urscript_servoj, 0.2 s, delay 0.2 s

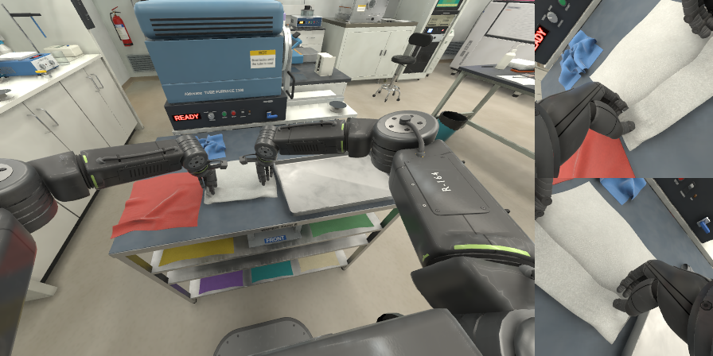R joints 95 25 -111 85 78 -62 62, 575 -83 30, -30 -1 -95, 95 4 -30, 11, tips 13 28 104, 18 51 105, 3 51 105, -10 50 102, -23 52 92. L joints 93 28 -108 88 76 -64 62, 567 94 29, -31 1 -95, -95 5 31, 12, tips 13 -27 104, 17 -52 105, 3 -52 105, -11 -51 102, -24 -53 92. Torso joints 621. Base. Camera 134 -15 512, 68 -13 -72, -19 -98 0
servoj([1.6564, 0.4411, -1.9293, 1.4752, 1.3682, -1.0804, 1.0867]) # right
rq_move(220) # right
set_thumb([0.013, 0.028, 0.104]) # right
set_index([0.018, 0.051, 0.105]) # right
set_middle([0.003, 0.051, 0.105]) # right
set_ring([-0.010, 0.050, 0.102]) # right
set_little([-0.023, 0.052, 0.092]) # right
servoj([1.6297, 0.4957, -1.8854, 1.5291, 1.3274, -1.1091, 1.0804]) # left
rq_move(217) # left
set_thumb([0.013, -0.027, 0.104]) # left
set_index([0.017, -0.052, 0.105]) # left
set_middle([0.003, -0.052, 0.105]) # left
set_ring([-0.011, -0.051, 0.102]) # left
set_little([-0.024, -0.053, 0.092]) # left
set_torso([0.621])
set_base([0.000, 0.000, 0.0000])

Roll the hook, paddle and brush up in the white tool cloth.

servoj([1.6510, 0.4286, -1.9214, 1.4343, 1.3814, -1.0803, 1.0553]) # right
rq_move(182) # right
set_thumb([0.013, 0.022, 0.104]) # right
set_index([0.018, 0.057, 0.105]) # right
set_middle([0.003, 0.057, 0.105]) # right
set_ring([-0.010, 0.057, 0.102]) # right
set_little([-0.023, 0.059, 0.092]) # right
servoj([1.6256, 0.4833, -1.8783, 1.4883, 1.3406, -1.1073, 1.0493]) # left
rq_move(182) # left
set_thumb([0.013, -0.022, 0.104]) # left
set_index([0.018, -0.057, 0.105]) # left
set_middle([0.003, -0.057, 0.105]) # left
set_ring([-0.011, -0.057, 0.102]) # left
set_little([-0.023, -0.059, 0.092]) # left
set_base([0.000, 0.000, -0.0001])
